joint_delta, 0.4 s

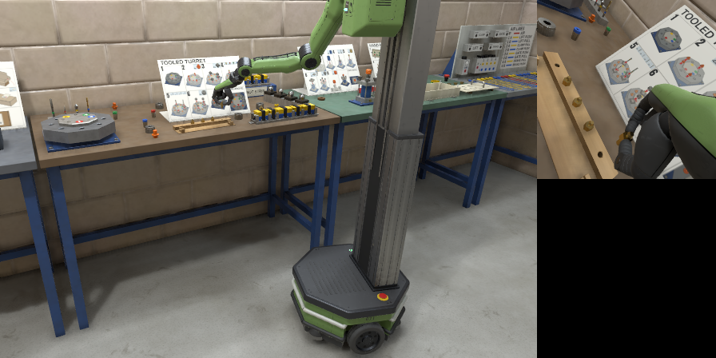R joints 12 28 71 -52 38, 529 -452 943, 2 -9 -100, 80 -60 7, 3, tips 18 34 106, 18 58 108, 7 45 63, -10 42 56. Torso joints 928. Base. Camera 750 1547 1472, -20 -89 -41, -98 21 3

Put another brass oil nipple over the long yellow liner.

R492504511498505497t502517490i503484489m500500500r500499501 B493500490
